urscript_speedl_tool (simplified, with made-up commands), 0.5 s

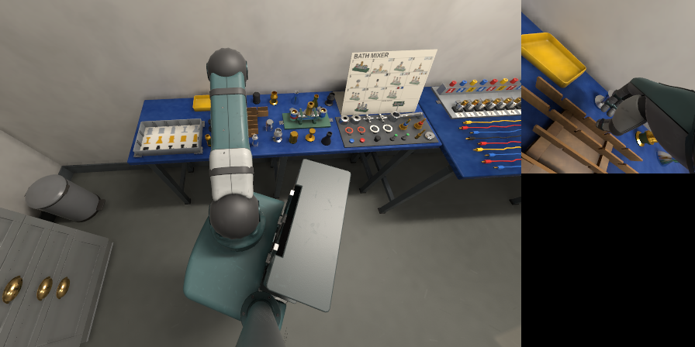R -121 771 829, 0 100 0, -8 0 100, 16, tips 15 31 125, 21 62 125, 4 63 125. Base. Head -71 62. Camera 856, 0 88 47, 100 0 0

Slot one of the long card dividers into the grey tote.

speedl(in_tool([-0.012, -0.009, 0.058, 0.00, 0.00, 0.02]), a=5)
rq_move(210)
set_thumb([0.000, 0.000, 0.000])
set_index([0.000, 0.000, 0.000])
set_middle([0.000, 0.000, 0.000])
set_base([0.000, 0.000, 0.000])
set_head([0.00, 0.00])
